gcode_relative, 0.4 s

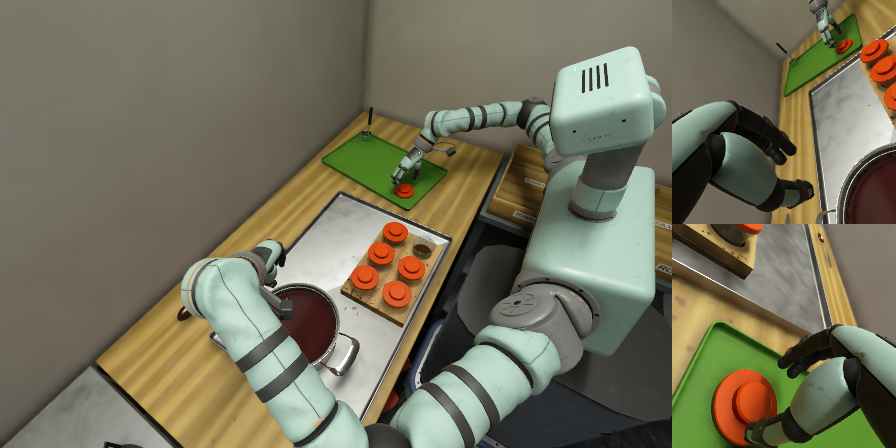R 493 -234 56, 0 0 -100, 50 87 0, 56, tips 12 5 105, 17 73 105, 3 73 106. L 520 357 264, 10 -14 -98, -37 91 -17, 27, tips 12 -19 105, 17 -58 105, 4 -59 105. Base. Camera 246 563 772, 36 -54 -76, -84 -54 -2

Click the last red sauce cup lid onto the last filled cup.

T1 G91 G1 X0.5 Y-0.9 Z-27.4 A0.0 B0.0 C0.0 S40.7
T1 M100 (thumb) 0.0 7.9 0.0
T1 M100 (index) 0.0 -10.2 0.0
T1 M100 (middle) 0.0 -10.9 0.0
T2 G91 G1 X0.0 Y0.0 Z0.0 A0.0 B0.0 C0.0 S26.2
